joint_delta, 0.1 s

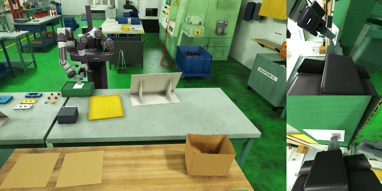R joints -4 39 30 85 79 35 18, 517 -33 941, 22 58 -78, -96 0 -27, 0. L joints -56 45 48 93 55 -81 -85, 433 -37 946, 98 1 -21, -21 0 -98, 9. Torso joints 772. Base. Camera 2112 466 1695, -87 5 -49, 5 100 2

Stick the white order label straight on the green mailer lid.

R497513500493497495504501 L502502497497499503497501 T499 B500500500
